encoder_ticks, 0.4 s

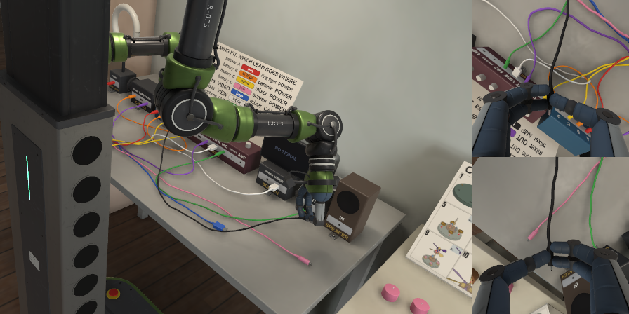R joints 27 -13 100 -37 -92 -81, 311 -409 103, 4 3 -100, 58 81 4, 0, tips 0 -8 127, 12 9 131, -12 9 131. L joints -21 -13 106 -20 -112 -40, 362 137 134, 18 -16 -97, -51 83 -23, 0, tips 0 8 127, 12 -9 131, -12 -9 131. Torso joints 816. Base. Camera -512 -755 742, 70 51 -50, 66 -73 18
2361,1905,3183,1625,1003,1123,0,0,-8,127,12,9,131,-12,9,131,1810,1902,3259,1822,769,1589,0,0,8,127,12,-9,131,-12,-9,131,816,0,0,2048

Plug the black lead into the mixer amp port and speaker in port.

2367,1952,3098,1628,1130,1024,0,0,4,120,12,-6,120,-12,-6,120,1669,1998,3171,1820,769,1566,0,0,-6,117,12,6,121,-12,5,122,816,0,0,2048
